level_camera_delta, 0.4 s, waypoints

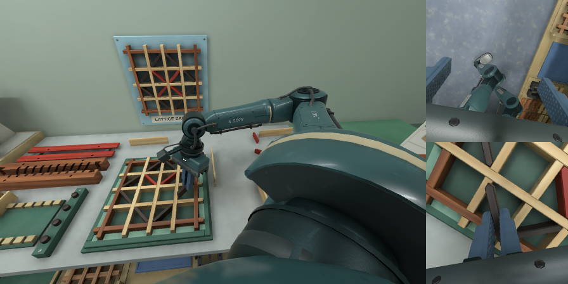R -83 426 322, -15 97 -19, -77 0 63, 9. L -463 349 -204, 0 100 0, -11 0 99, 110. Base. Head -50 38. Camera 496, 0 62 79, 100 0 0

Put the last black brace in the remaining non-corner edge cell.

R497512501500501501491 L500500500
